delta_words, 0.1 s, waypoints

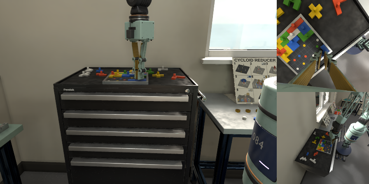R 4 185 842, 0 100 0, 63 0 -78, 11. Base. Camera 232, 0 31 95, 100 0 0

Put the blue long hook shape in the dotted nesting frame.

R right 1 down 2 near 1 tipaway 0 close 11 B500500500
